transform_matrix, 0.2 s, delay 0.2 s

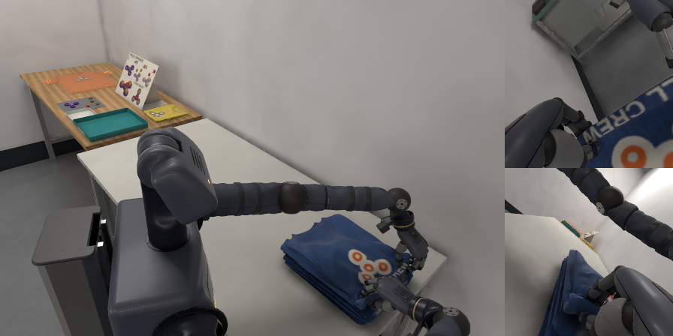R 564 1 82, -14 50 -86, -32 80 51, 4, tips 15 40 123, 21 59 126, 4 59 126, -13 55 123, -28 54 109. L 735 86 84, -1 16 -99, -49 86 15, 4, tips 18 -42 123, 21 -62 126, 4 -60 125, -13 -55 122, -27 -56 109. Base. Camera 54 -501 876, 25 81 -52, 96 -27 5
right matrix: -0.938 -0.318 -0.140 0.564 -0.345 0.796 0.498 0.001 -0.047 0.515 -0.856 0.082; gripper: 0.004; thumb: 0.015 0.040 0.123; index: 0.021 0.059 0.126; middle: 0.004 0.059 0.126; ring: -0.013 0.055 0.123; little: -0.028 0.054 0.109
left matrix: -0.870 -0.493 -0.012 0.735 -0.488 0.858 0.161 0.086 -0.069 0.146 -0.987 0.084; gripper: 0.004; thumb: 0.018 -0.042 0.123; index: 0.021 -0.062 0.126; middle: 0.004 -0.060 0.125; ring: -0.013 -0.055 0.122; little: -0.027 -0.056 0.109
base: 0.000 0.000 0.000

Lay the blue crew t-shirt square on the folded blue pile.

right matrix: -0.937 -0.327 -0.124 0.566 -0.346 0.816 0.464 -0.002 -0.051 0.477 -0.877 0.080; gripper: 0.016; thumb: 0.015 0.030 0.125; index: 0.021 0.062 0.126; middle: 0.004 0.063 0.126; ring: -0.012 0.065 0.121; little: -0.028 0.064 0.109
left matrix: -0.870 -0.493 0.003 0.738 -0.488 0.862 0.135 0.084 -0.069 0.117 -0.991 0.084; gripper: 0.017; thumb: 0.014 -0.029 0.124; index: 0.021 -0.062 0.125; middle: 0.004 -0.063 0.125; ring: -0.012 -0.063 0.122; little: -0.027 -0.065 0.109
base: 0.000 0.000 -0.001
